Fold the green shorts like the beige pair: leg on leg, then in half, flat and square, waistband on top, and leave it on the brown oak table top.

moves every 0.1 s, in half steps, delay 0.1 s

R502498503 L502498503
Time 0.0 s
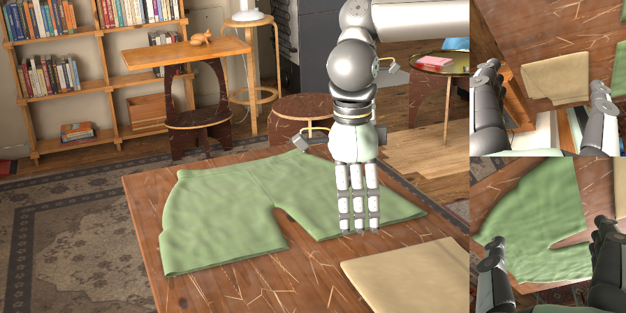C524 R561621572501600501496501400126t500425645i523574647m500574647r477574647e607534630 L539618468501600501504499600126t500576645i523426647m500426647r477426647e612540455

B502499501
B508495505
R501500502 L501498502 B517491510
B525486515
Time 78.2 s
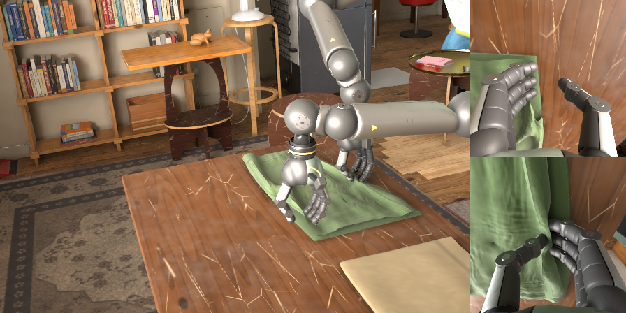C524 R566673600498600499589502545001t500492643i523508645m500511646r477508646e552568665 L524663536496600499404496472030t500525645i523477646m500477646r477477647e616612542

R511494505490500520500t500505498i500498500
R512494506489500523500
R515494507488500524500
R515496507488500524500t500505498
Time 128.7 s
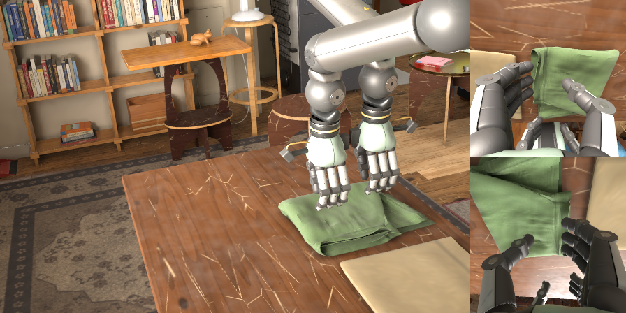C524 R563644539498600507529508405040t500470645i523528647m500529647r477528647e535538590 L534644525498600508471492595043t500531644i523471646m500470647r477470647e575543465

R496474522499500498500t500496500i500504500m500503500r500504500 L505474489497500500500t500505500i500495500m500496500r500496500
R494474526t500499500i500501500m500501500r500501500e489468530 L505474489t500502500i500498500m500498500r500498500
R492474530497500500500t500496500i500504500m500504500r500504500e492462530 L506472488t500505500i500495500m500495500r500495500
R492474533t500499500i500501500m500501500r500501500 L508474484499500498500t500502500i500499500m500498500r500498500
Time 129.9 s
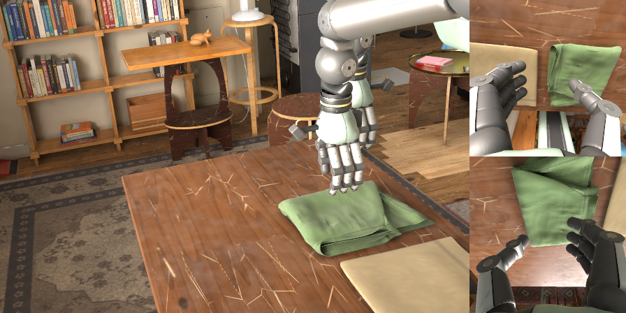C524 R555627562498600504529504404056t500462645i523536647m500536647r477536647e530524617 L539627512498600504471495596063t500541644i523461646m500460647r477460647e582530456

R479480560t500495500i500504500m500504500r500504500 L515480467499500498500t500504500i500495500m500495500r500495500e519472486
R478480565t500498500i500501500m500501500r500501500 L517478468t500501500i500499500m500499500r500499500
R478480565498500501500t500495500i500504500m500504500r500504500 L517480468497500500500t500504500i500496500m500496500r500496500
R476480566t500499500i500501500m500502500r500501500e515486583 L517482466t500502500i500499500m500499500r500499500
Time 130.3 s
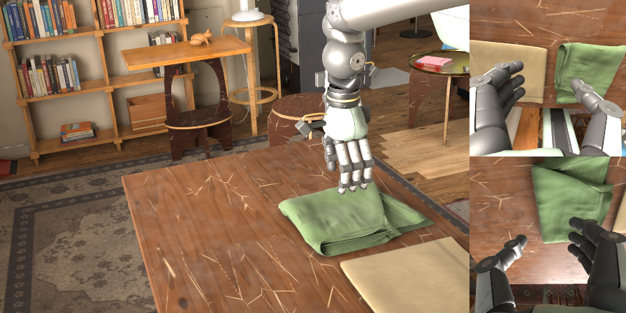C524 R550623575499600503529503404062t500459645i523539647m500539647r477539647e530521633 L542623505499600504471496596069t500544644i523457646m500457647r477457647e587524452

R478482565t500496500i500505500m500505500r500505500e519486578 L515482467t500505500i500496500m500495500r500495500
R476484566500500500500t500499500i500502500m500502500r500502500e523494580 L516482464499500498500t500501500i500499500m500499500r500499500
R475486568499500498500t500495500i500505500m500504500r500505500e528498583 L518486463t500504500i500496500m500496500r500496500
R475486568t500498500i500501500m500501500r500501500 L519488464497500500500t500501500i500499500m500499500r500499500e524484485
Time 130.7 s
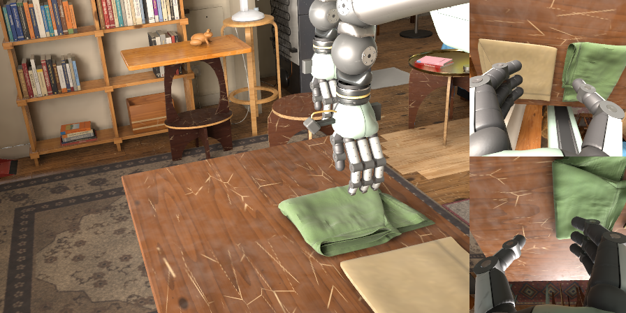C524 R545620590499600502529502404068t500457645i523542647m500542647r477542647e534518652 L545620497499600502471498596075t500547644i523455646m500454647r477454647e593522447

R476488566t500495500i500504500m500504500r500504500 L517486466t500505500i500496500m500496500r500496500e522482489
R478488565t500498500i500502500m500502500r500502500 L515486467t500501500i500499500m500499500r500499500e524490485
R477490564500500500500t500495500i500505500m500505500r500505500 L517490466t500504500i500496500m500496500r500496500
R476490559t500498500i500502500m500502500r500502500 L517492466499500498500t500501500i500499500m500499500r500499500
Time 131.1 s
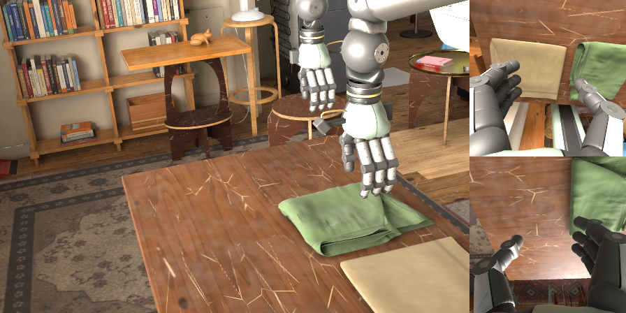C524 R540617604500600501529501404075t500453645i523546647m500545647r477546647e542519669 L548617489499600501471499596080t500550645i523452646m500452647r477452647e599519443

R478492558t500495500i500504500m500505500r500504500 L517492468t500504500i500496500m500496500r500496500
R480492554t500498500i500502500m500502500r500502500 L513492471t500501500i500499500m500499500r500499500
R483494549498500501500t500495500i500505500m500505500r500505500 L513492473t500504500i500496500m500496500r500496500
R486494542t500493500i500507500m500507500r500507500 L514494478t500507500i500493500m500494500r500494500
